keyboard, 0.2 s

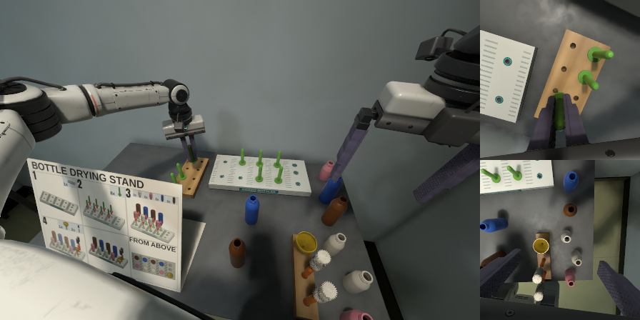R 251 248 196, 0 100 0, 94 0 -35, 128. L -187 462 491, 0 100 0, -94 0 -34, 12. Base. Head 20 44. Camera 560, 0 70 72, 100 0 0

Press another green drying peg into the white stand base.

L> d41 r16 s10 e1 x12
